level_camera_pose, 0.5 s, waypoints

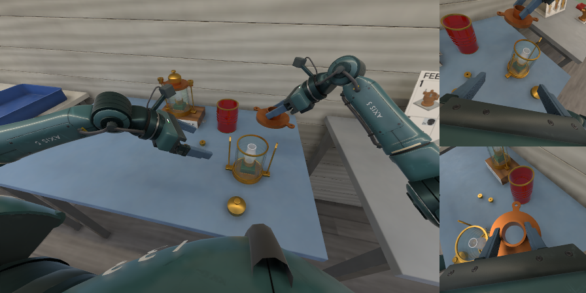R 183 289 470, -55 74 39, 58 0 82, 49. L -59 299 331, 69 64 33, 44 -1 -90, 110. Base. Head 13 44. Camera 489, 0 70 72, 100 0 0
R546572368445574539558500582049 L485575333569564533544499410110 B500500500 E500500

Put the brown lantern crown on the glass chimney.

R543567356434574516523500597040
